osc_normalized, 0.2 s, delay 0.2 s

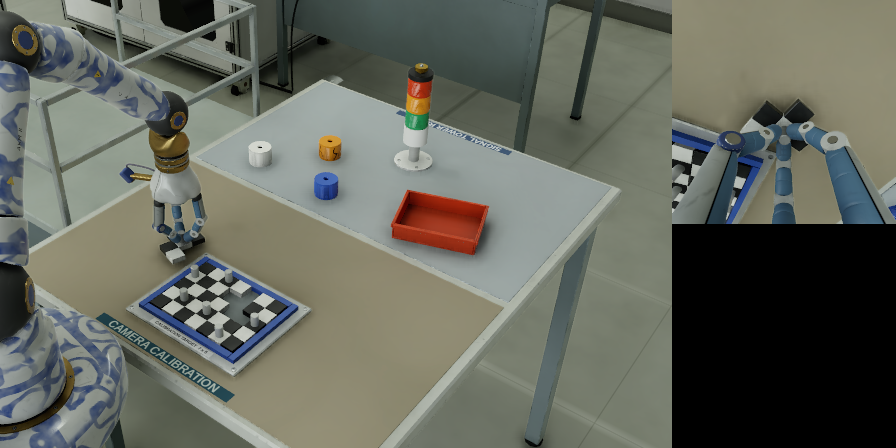R 479 199 33, 1 -1 -100, 100 5 1, 8, tips 0 -11 146, 11 6 146, -10 6 146. Base. Camera -196 -884 985, 57 57 -60, 72 -70 2

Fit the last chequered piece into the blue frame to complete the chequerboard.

[-0.013, -0.129, 0.140, 0.000, -0.002, 0.055, 0.93, 0.000, 0.009, -0.009, -0.020, -0.008, -0.020, 0.013, -0.012, -0.019, 0.000, 0.000, 0.000]
